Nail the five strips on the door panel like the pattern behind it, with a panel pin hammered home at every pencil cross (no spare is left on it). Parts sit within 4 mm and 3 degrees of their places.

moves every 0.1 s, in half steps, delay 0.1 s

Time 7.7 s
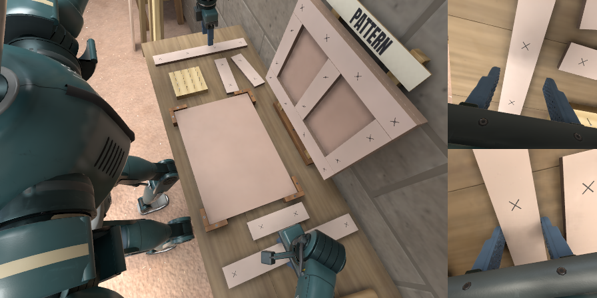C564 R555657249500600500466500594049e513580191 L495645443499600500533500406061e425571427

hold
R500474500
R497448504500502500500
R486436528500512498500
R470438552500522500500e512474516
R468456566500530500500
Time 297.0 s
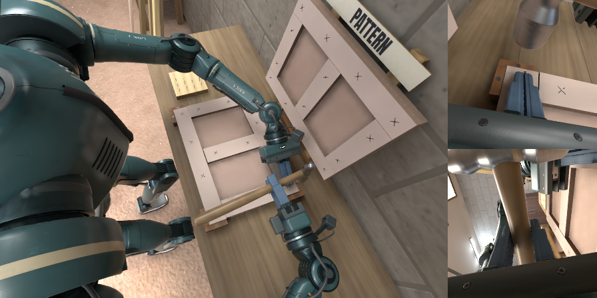C564 R539631290467508594507600494023e502611190 L560651294529548417406500467001e482606378

R506456503508496489500e512488504
R485652492462514529500e480508485
R495546493494504511500 L500502498
R514356504538486471500
R503460505506496487500
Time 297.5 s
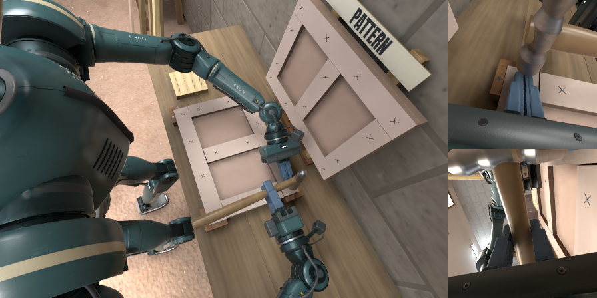C564 R541613291462498592518598510023e504609191 L560651295529548418406500466001e482606378

R485654492462514527500
R495550493492504511500
R514356504538486471500
R503460505508496489500e508488501
R485650492464514527500
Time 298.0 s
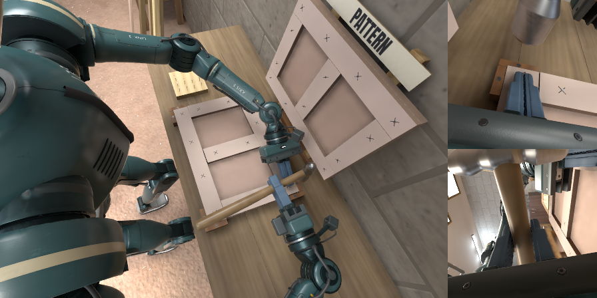C564 R541616291462501593519598507023e504609191 L560651295529548417406500466001e482606377

R495546493493504509500
R513354506538486471500
R505448505510496487500
R485644494462516529500
R488576484479516535500
